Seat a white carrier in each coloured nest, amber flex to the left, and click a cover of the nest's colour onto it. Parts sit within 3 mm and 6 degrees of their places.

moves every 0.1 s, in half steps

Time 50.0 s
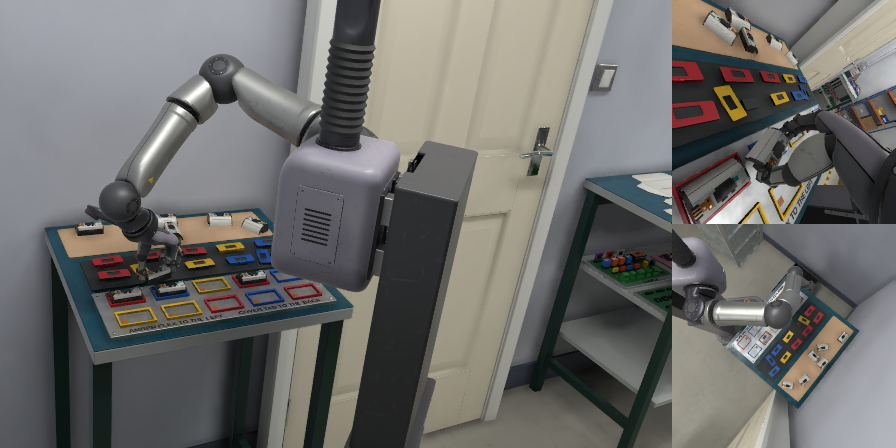C525 R439679557500600500567500574051t513506605i519569605m506569605r492536546e459588582

R599504409499568498500
R580514425499556498500
R556522445499540498500
R530528468
R514524486
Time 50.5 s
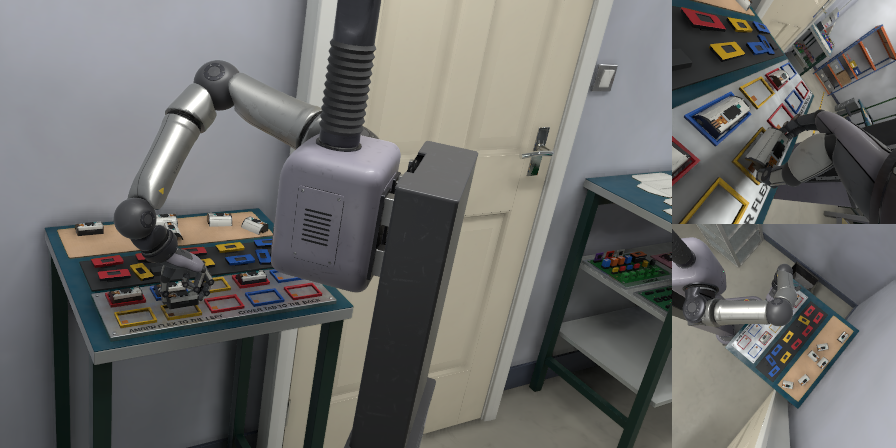C525 R452683545501600500587499549051t513506605i519569605m506569605r492536546e457590580

R505516496
hold
hold
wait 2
R497498499
R496500501
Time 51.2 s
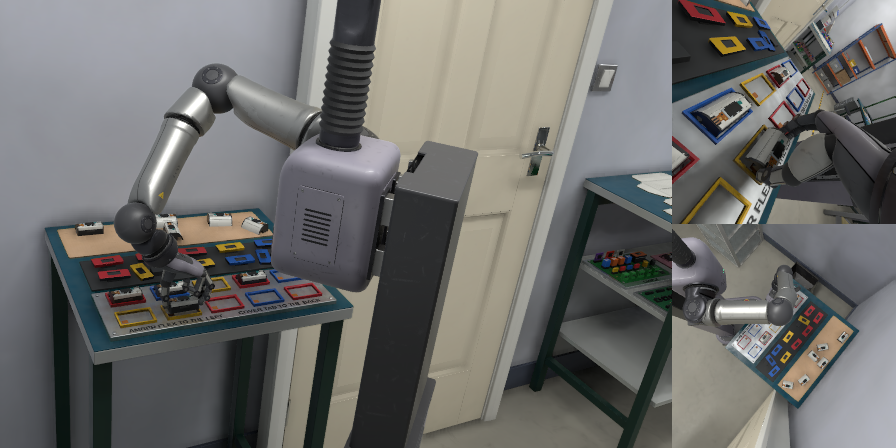C525 R452685545501600500587499548051t513506605i519569605m506569605r492536546e457592579

R496502501
R500506500
R499510498
R501512497
R501512497
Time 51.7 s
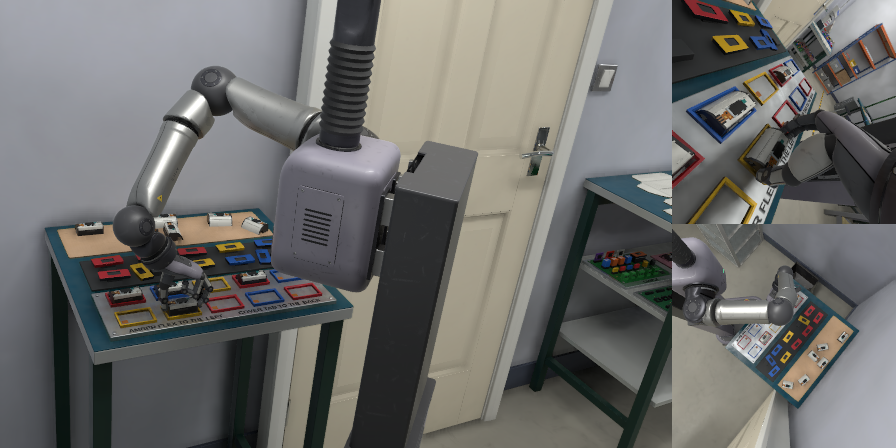C525 R452686545501600500588499548051t513506605i519569605m506569605r492536546e456593579

R502510499
R500506500501500502500
hold
R501498497
hold
hold
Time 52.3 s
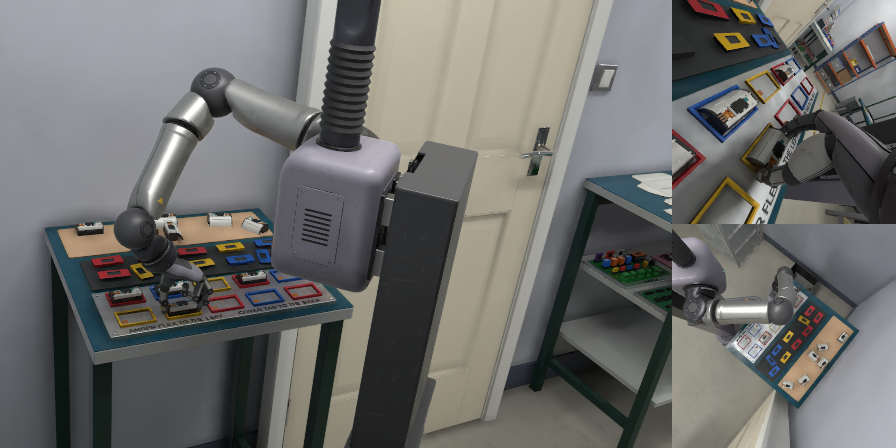C525 R452687545500600500588500548051t513506605i519569605m506569605r492536546e456594579

hold
Rt501512499i500494500m499493499
Rt500504500i500498500m500498500
R500498500t500499500i500501500m500501500
R500496500t500498500i500502500m500502500
R500490500t500497500i500504500m500504500
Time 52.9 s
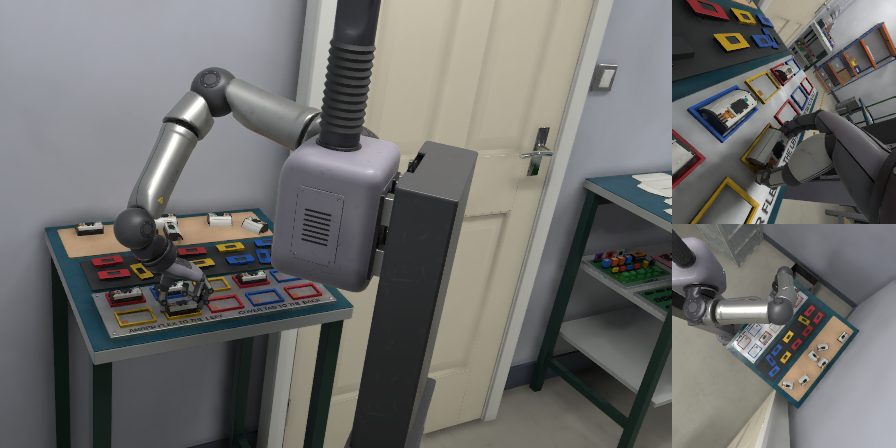C525 R452687545500600500588500548055t513503605i520571605m505571605r492536546e456593579

R501482497t500496500i500505500m500504500
R502472499t500493500i500509500m500509500r500499504
R500464504t500497500r500498506
R493466525503500503500t500499500r500498507
R484474552508500503500
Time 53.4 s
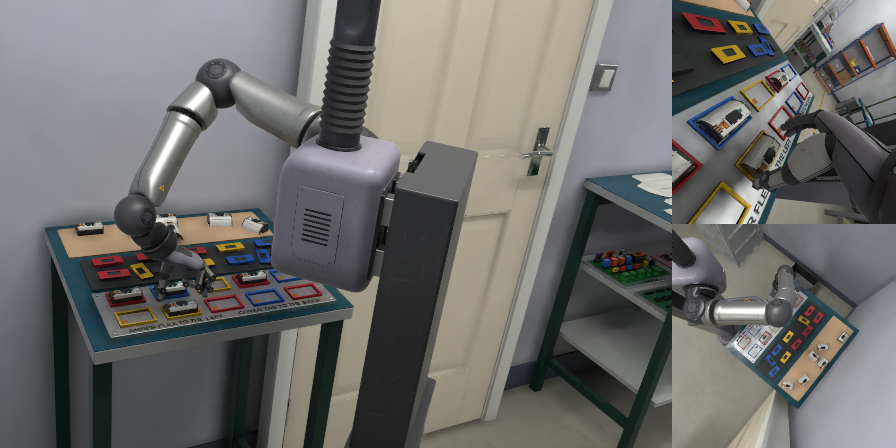C525 R451681547499600501587500548069t513498605i520580605m505580605r492534553e458590581

R475484588513500506500r500500503
R467492617516500509500r500500502
R461498634520500511500
R460500641520502511500
R458500642522502511500
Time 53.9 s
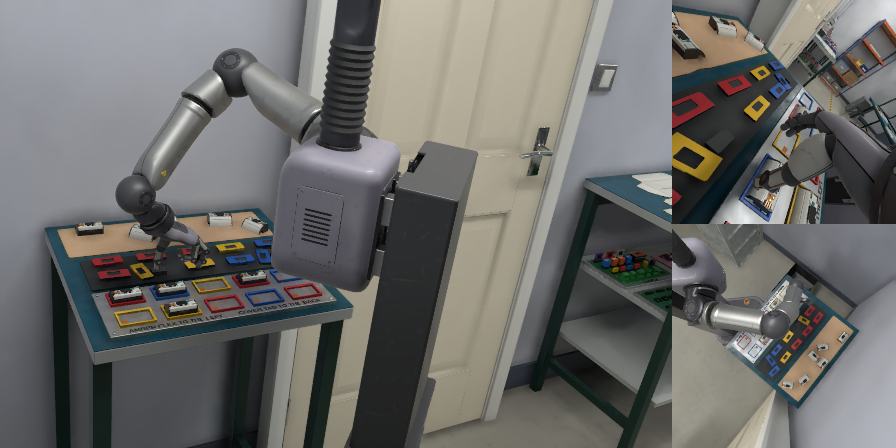C525 R443680574493599513588500548069t513499605i520580605m505580605r492534555e464586589

R458498642522502511500
R458498642522500511500
R458498642522502513500
R459500644522502513500
R460500641522502511500
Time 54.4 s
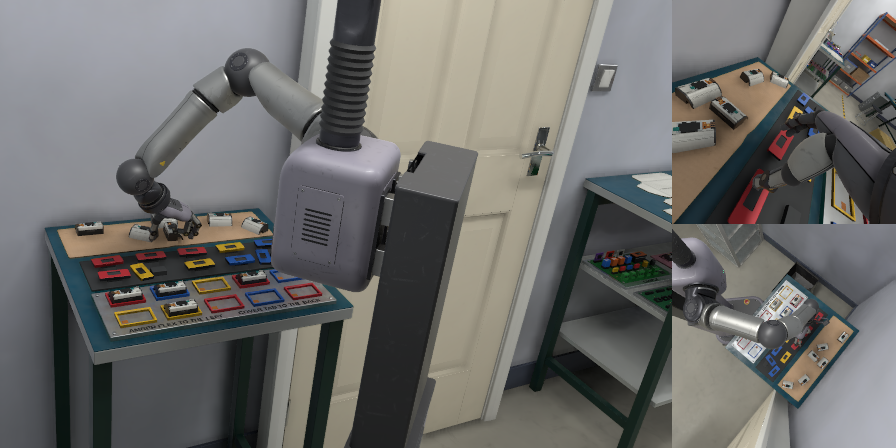C525 R434680605485595528589500546069t513499605i520580605m505580605r492534555e469586595

R458500642522502511500
R457500640522504511500
R460500637522504511500
R464500624519504510500
R471506595516504509500
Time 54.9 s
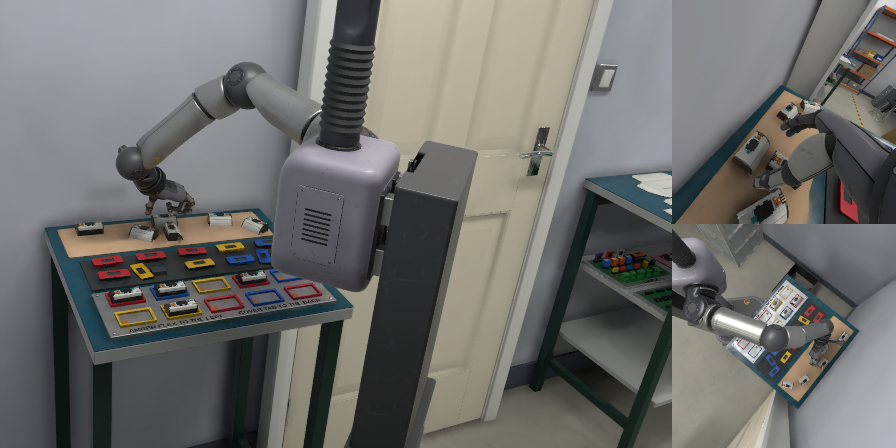C525 R425680635480589542590499544069t513499605i520580605m505580605r492534555e469593597

R480510564
R489516530506502504500
R496514510
R500510500
hold
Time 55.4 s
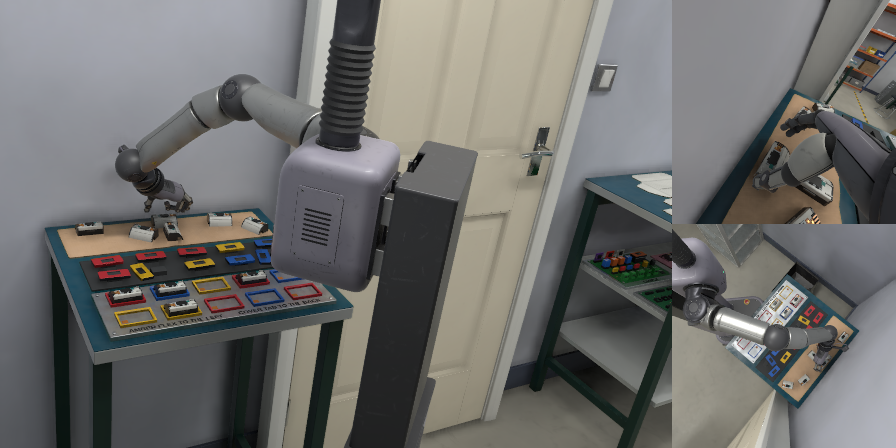C525 R423683641479587545591500543069t513499605i520580605m505580605r492534555e467599597

R501500497
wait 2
R500508496t500504500i500495500m500495500
R502516495500498500500
R502526495t500504500i500495500m500495500
R503526497t500504500i500495500m500495500
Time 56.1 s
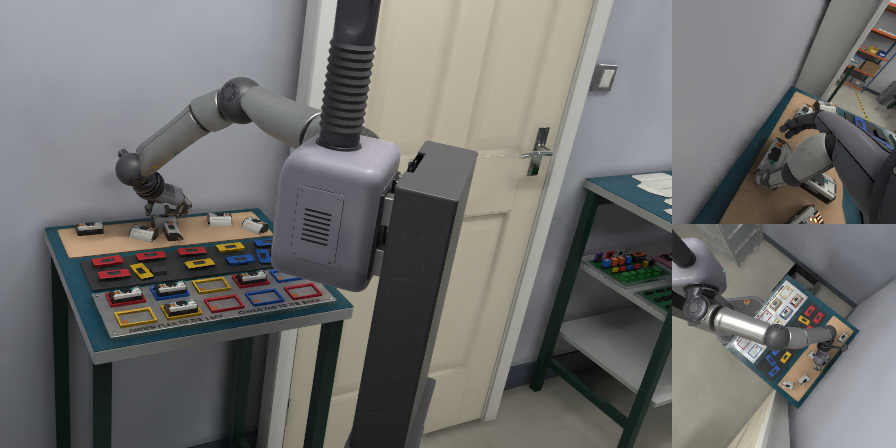C525 R423686641479587545590500543061t513502605i520576605m505576605r492534555e467601596

R503520497t500504500i500495500m500495500
R501512497t500504500i500495500m500495500
R501504497t500504500i500495500m500495500
Rt500501500i500499500m500499500
Rt500507500i500497500m500498499r500500499
Rt500514499i500495500m500495499r500500498
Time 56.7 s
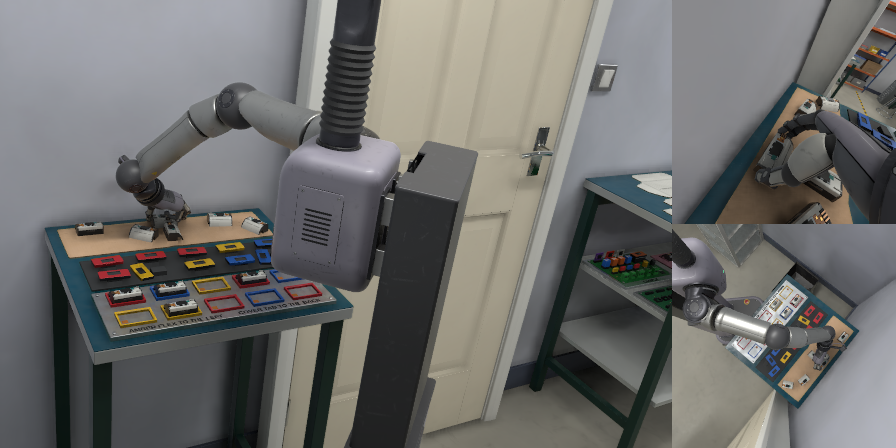C525 R423689641478587545590500543053t513505605i520571605m506571605r492534555e466603596

Rt500517499i500493500m500493499r500500497
hold
Rt500517499i499490500m499491499r500500498
Rr500500498
Ri499491499r500500498
Rm500492499r500500498
R499492498
R501482497r500500498
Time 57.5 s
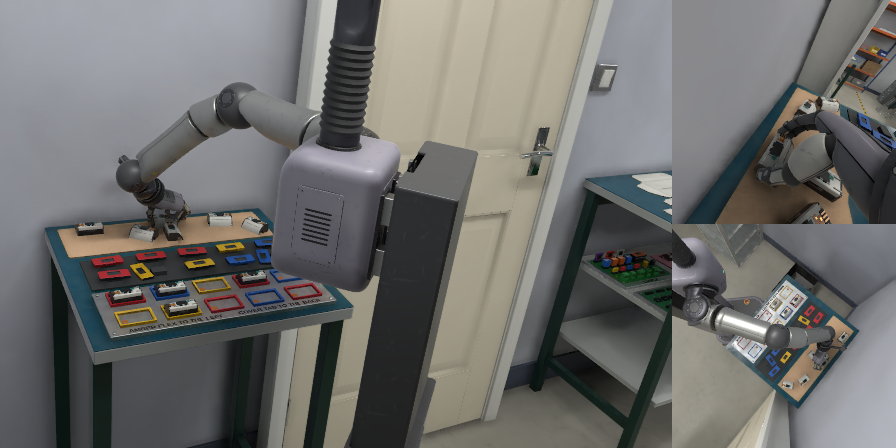C525 R423688641479587545590500543051t513506605i520570605m505570605r492534550e466603596

R503468497500498500500
R506456493502494499500
R519454482502478499500r500501499
R532458468502460499500
R549470450500438500500
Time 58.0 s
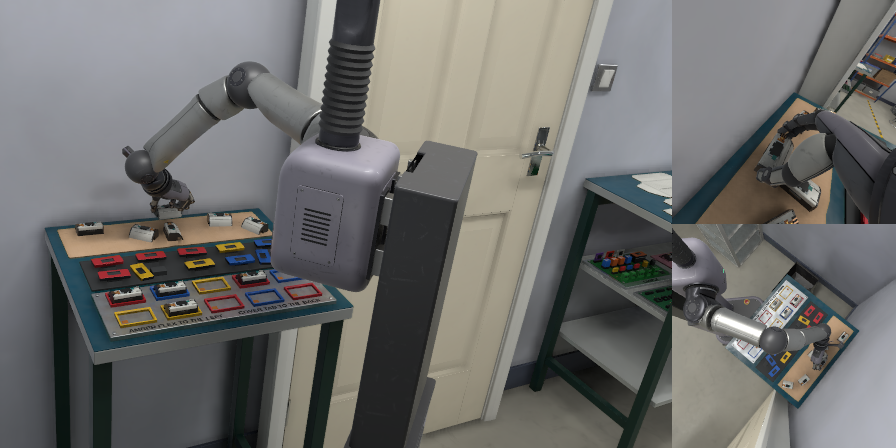C525 R426680638472587542583499556051t513506605i520570605m505570605r492534548e470593599

R561482437500424500500
R569494429498414501500r500501499
R571500424498410501500
R569500425497410499500
R567500426499408498500
